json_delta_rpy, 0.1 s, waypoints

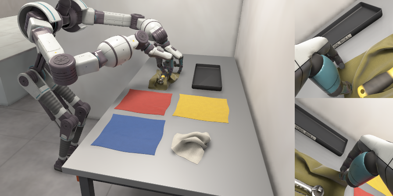R 834 -142 944, 21 2 -98, 98 5 21, 0, tips 21 50 152, 25 68 154, 9 56 78. L 842 89 885, -1 -1 -100, -100 4 1, 25, tips 21 -26 154, 22 -89 155, 9 -55 93. Base. Camera 1040 -1446 1435, -22 87 -44, 97 24 0

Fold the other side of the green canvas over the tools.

{"right": {"position": {"x": -0.3, "y": -0.8, "z": 1.1}, "thumb": {"thumb_x": 4.1, "thumb_y": 29.6, "thumb_z": -13.9}, "index": {"index_x": 6.0, "index_y": -28.9, "index_z": -15.0}, "middle": {"middle_x": 0.0, "middle_y": 0.1, "middle_z": 0.6}}, "left": {"position": {"x": 0.0, "y": 0.1, "z": -6.2}, "rotation": {"roll": 0.0, "pitch": -0.5, "yaw": 0.1}, "grip": 0.20, "thumb": {"thumb_x": 0.6, "thumb_y": -0.5, "thumb_z": -0.6}, "index": {"index_x": -0.1, "index_y": -0.1, "index_z": 0.0}, "middle": {"middle_x": 0.0, "middle_y": 0.0, "middle_z": -0.8}}, "base": {"forward": -0.4, "left": 0.7, "turn_left": 0.0}}
